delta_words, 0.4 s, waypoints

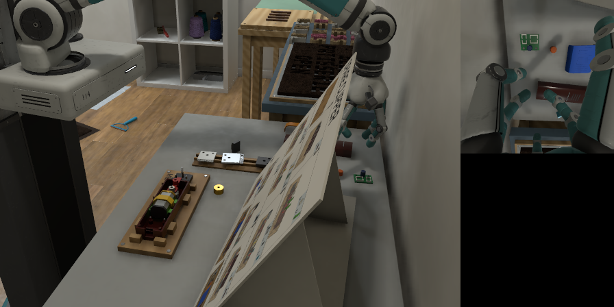R 298 487 943, -2 100 0, -47 -1 88, 103, tips 0 -43 147, 112 -36 129, 12 17 147, -68 94 130, -19 -6 147. Base. Camera 1364, 0 50 87, 100 0 0

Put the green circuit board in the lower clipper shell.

R right 9 down 16 near 75 tipright 1 open 1t500500500i500500501m500500500r499501499l499500500 B500500500
